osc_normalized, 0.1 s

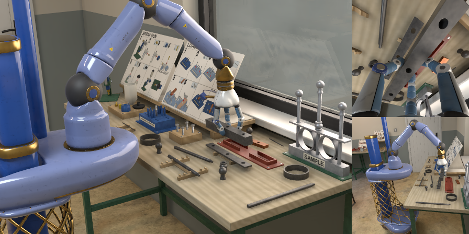R 555 -44 96, 5 -2 -100, 100 2 5, 37, tips 0 -24 150, 22 17 149, -22 17 149. Base. Camera -398 -1481 710, 44 84 -31, 88 -47 -5

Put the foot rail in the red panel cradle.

[0.085, -0.058, 0.011, -0.009, -0.088, 0.005, 0.70, 0.000, 0.000, 0.000, 0.000, 0.000, 0.000, 0.000, 0.000, 0.000, 0.000, 0.000, 0.000]
